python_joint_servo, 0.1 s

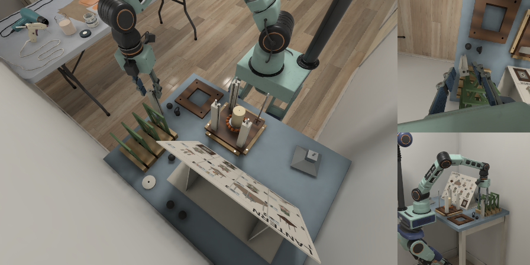R joints -107 -36 -118 93 -33 72 -30, 463 -250 157, 0 0 -100, -43 90 0, 50. Torso joints 284. Base. Camera 692 203 698, -33 -33 -88, -63 78 -6
arm.servo_j([-1.872, -0.624, -2.062, 1.624, -0.575, 1.249, -0.524])
arm.gripper.move(0.050)
torso.move(0.284)
base.move(0.000, 0.000, 0.000)

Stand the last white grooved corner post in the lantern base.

arm.servo_j([-1.895, -0.646, -2.106, 1.668, -0.595, 1.177, -0.506])
